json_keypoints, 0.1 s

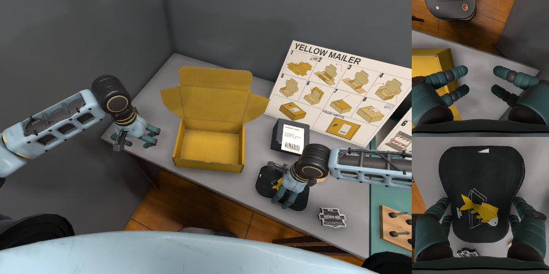R 331 -248 814, -2 1 -100, 95 -32 -2, 108, tips 19 -60 131, 19 64 131, -19 64 131, -19 -63 131. L 395 249 936, 0 0 -100, 3 100 0, 36, tips 19 26 110, 19 -26 110, -19 -26 111, -19 26 111. Base. Head 6 59. Camera 120 7 1468, 51 5 -86, 10 -99 0
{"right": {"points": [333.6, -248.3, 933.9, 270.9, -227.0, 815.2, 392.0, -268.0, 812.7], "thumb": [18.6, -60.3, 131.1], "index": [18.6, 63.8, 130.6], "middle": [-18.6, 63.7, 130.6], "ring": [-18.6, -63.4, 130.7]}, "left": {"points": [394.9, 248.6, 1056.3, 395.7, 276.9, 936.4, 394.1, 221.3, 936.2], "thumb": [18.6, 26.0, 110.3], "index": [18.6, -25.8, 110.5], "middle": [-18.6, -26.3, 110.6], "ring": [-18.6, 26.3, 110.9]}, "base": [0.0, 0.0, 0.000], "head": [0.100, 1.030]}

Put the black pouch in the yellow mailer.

{"right": {"points": [333.6, -248.4, 933.8, 275.0, -228.4, 815.0, 387.8, -266.7, 812.7], "thumb": [18.6, -59.3, 131.1], "index": [18.6, 58.8, 131.6], "middle": [-18.6, 58.7, 131.6], "ring": [-18.6, -58.4, 131.7]}, "left": {"points": [394.9, 248.7, 1056.3, 395.6, 277.1, 936.4, 394.0, 221.1, 936.2], "thumb": [18.6, 27.6, 110.4], "index": [18.6, -26.1, 110.6], "middle": [-18.6, -26.5, 111.2], "ring": [-18.6, 27.0, 110.4]}, "head": [0.103, 1.029]}
